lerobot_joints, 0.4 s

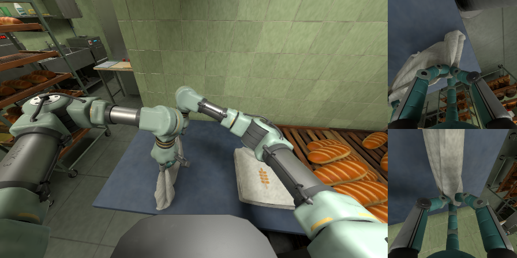R joints 76 3 -70 75 97 -101 43, 592 96 286, 22 29 -93, 54 76 36, 4, tips 0 -10 146, 11 6 147, -6 4 148. L joints 94 27 -95 123 130 -116 129, 390 117 286, 1 17 -99, -100 10 0, 4, tips 0 1 147, 11 -9 147, -12 -9 146. Torso joints 501. Base. Head 0 42. Camera 111 1 742, 74 0 -67, 0 -100 0
{"right_j1.pos": 76.4, "right_j2.pos": 3.4, "right_j3.pos": -69.9, "right_j4.pos": 74.8, "right_j5.pos": 96.8, "right_j6.pos": -100.7, "right_j7.pos": 43.0, "right_grip.pos": 3, "right_thumb_x.pos": 0.0, "right_thumb_y.pos": -10.2, "right_thumb_z.pos": 146.0, "right_index_x.pos": 11.2, "right_index_y.pos": 6.0, "right_index_z.pos": 146.6, "right_middle_x.pos": -6.0, "right_middle_y.pos": 4.5, "right_middle_z.pos": 147.9, "left_j1.pos": 93.8, "left_j2.pos": 26.8, "left_j3.pos": -95.4, "left_j4.pos": 123.0, "left_j5.pos": 129.7, "left_j6.pos": -116.4, "left_j7.pos": 129.4, "left_grip.pos": 3, "left_thumb_x.pos": 0.0, "left_thumb_y.pos": 1.3, "left_thumb_z.pos": 146.9, "left_index_x.pos": 10.9, "left_index_y.pos": -8.7, "left_index_z.pos": 146.8, "left_middle_x.pos": -11.7, "left_middle_y.pos": -9.1, "left_middle_z.pos": 146.1, "t1.pos": 500.6, "forward.pos": 0.0, "left.pos": 0.0, "turn_left.pos": 0.0, "pan.pos": 0.0, "tilt.pos": 42.1}

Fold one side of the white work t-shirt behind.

{"right_j1.pos": 72.5, "right_j2.pos": 8.5, "right_j3.pos": -69.7, "right_j4.pos": 78.9, "right_j5.pos": 95.4, "right_j6.pos": -98.9, "right_j7.pos": 40.8, "right_grip.pos": 29, "right_thumb_x.pos": 0.0, "right_thumb_y.pos": 20.0, "right_thumb_z.pos": 124.1, "right_index_x.pos": -24.9, "right_index_y.pos": -14.1, "right_index_z.pos": 113.5, "right_middle_x.pos": 33.0, "right_middle_y.pos": -18.9, "right_middle_z.pos": 108.3, "left_j1.pos": 88.8, "left_j2.pos": 21.3, "left_j3.pos": -95.8, "left_j4.pos": 120.3, "left_j5.pos": 125.3, "left_j6.pos": -116.3, "left_j7.pos": 132.5, "left_grip.pos": 29, "left_thumb_x.pos": 0.0, "left_thumb_y.pos": -30.1, "left_thumb_z.pos": 122.1, "left_index_x.pos": -25.9, "left_index_y.pos": 14.6, "left_index_z.pos": 112.3, "left_middle_x.pos": 23.0, "left_middle_y.pos": 13.0, "left_middle_z.pos": 114.2, "t1.pos": 504.4, "forward.pos": 0.0, "left.pos": -0.2, "turn_left.pos": 0.0, "pan.pos": 0.0, "tilt.pos": 42.1}
